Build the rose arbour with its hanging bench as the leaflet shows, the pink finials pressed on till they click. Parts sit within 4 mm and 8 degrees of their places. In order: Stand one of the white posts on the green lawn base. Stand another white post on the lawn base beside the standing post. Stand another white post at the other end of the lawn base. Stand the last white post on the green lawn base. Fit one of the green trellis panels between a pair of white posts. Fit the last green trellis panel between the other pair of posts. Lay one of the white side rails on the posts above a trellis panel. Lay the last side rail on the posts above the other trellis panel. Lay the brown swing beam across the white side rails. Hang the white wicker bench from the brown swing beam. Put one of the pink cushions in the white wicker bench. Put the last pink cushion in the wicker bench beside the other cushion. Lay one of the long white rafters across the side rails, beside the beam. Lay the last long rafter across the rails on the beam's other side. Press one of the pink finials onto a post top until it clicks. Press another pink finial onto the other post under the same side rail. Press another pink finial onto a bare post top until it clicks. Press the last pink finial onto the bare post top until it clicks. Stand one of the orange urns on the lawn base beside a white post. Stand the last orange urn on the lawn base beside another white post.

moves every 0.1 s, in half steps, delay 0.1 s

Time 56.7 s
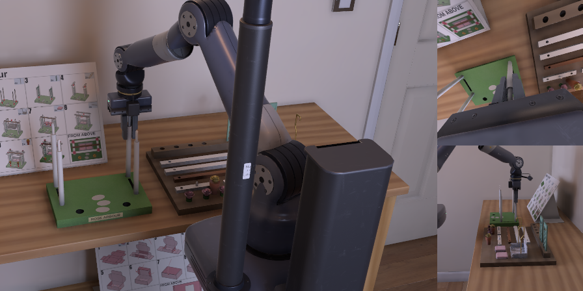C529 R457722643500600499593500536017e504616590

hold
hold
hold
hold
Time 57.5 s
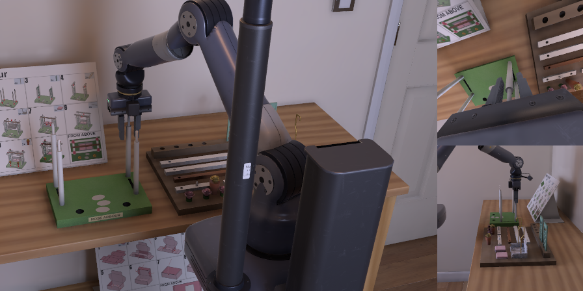C529 R458722643500600499593500536030e504616590

R504428499
R504426499498498500500
R509438504498490500500
R516450509500478500500
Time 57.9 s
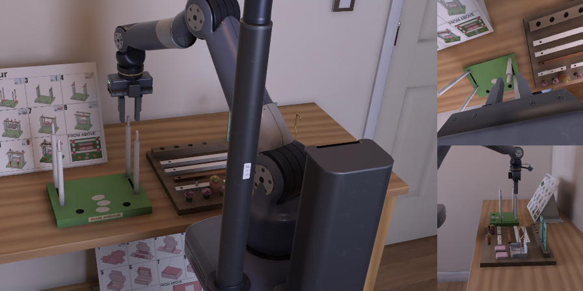C529 R458707643500600499593501537030e508610586

R531464520500468500500
R545472529500464500500
R555484537500464500500
R562490541502462500500
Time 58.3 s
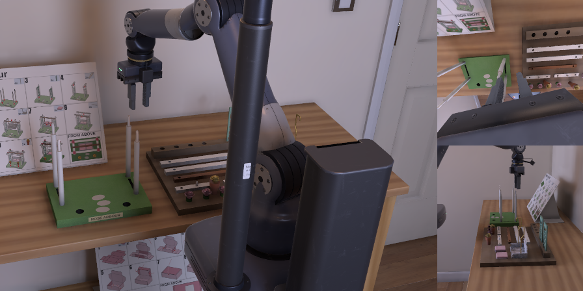C529 R466700649500600499579501561030e513608587

R568498546502460500500
R572504548500462500500
R572508549500462500500
R575508551500460500500
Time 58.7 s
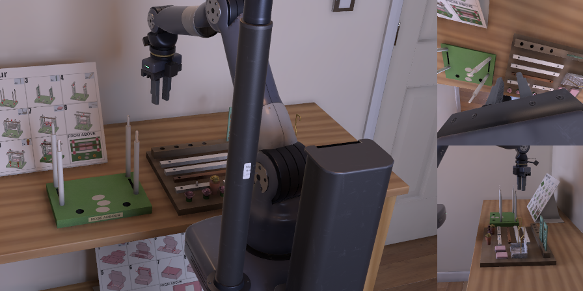C529 R481700660500600499559501581030e519608591

R575508551502460500500
R572508549502462500500
R575510551500462500500
R573510551500462498500
